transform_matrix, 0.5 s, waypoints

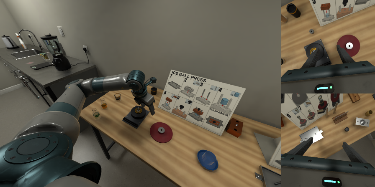R 427 -505 211, 28 -20 -94, -59 -81 0, 128. L 524 250 112, 33 -9 -94, -27 -96 -1, 73. Base. Head 33 38. Camera 127 46 580, 66 43 -61, 54 -84 0
right matrix: 0.756 -0.593 0.278 0.427 -0.558 -0.805 -0.202 -0.505 0.344 -0.003 -0.939 0.211; gripper: 0.128
left matrix: 0.905 -0.266 0.333 0.524 -0.252 -0.964 -0.085 0.250 0.344 -0.007 -0.939 0.112; gripper: 0.073
base: 0.000 0.000 0.000
head: 0.576 0.656

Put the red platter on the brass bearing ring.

right matrix: 0.756 -0.593 0.279 0.427 -0.558 -0.805 -0.201 -0.505 0.344 -0.003 -0.939 0.212
left matrix: 0.622 -0.754 0.213 0.497 -0.715 -0.657 -0.238 0.138 0.319 -0.004 -0.948 0.087; gripper: 0.070
base: 0.000 0.000 0.001
